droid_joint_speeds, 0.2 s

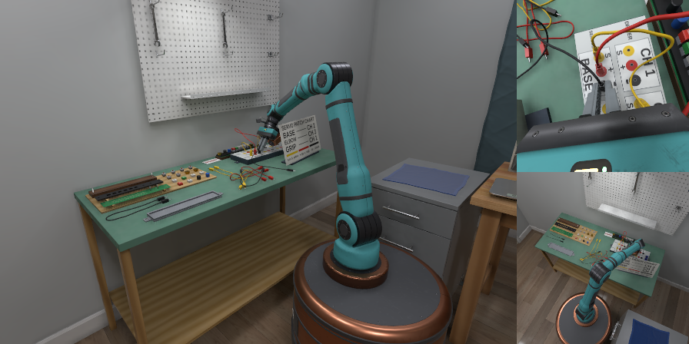R joints 20 17 100 33 79 59, 743 -127 805, 0 57 -82, 100 0 0, 10. Base. Camera -418 1000 1252, 68 -65 -34, -70 -72 -2

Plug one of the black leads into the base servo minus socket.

[-0.01, -0.01, 0.00, -0.03, -0.01, 0.02, 0.78, 0.000, 0.000, 0.00]
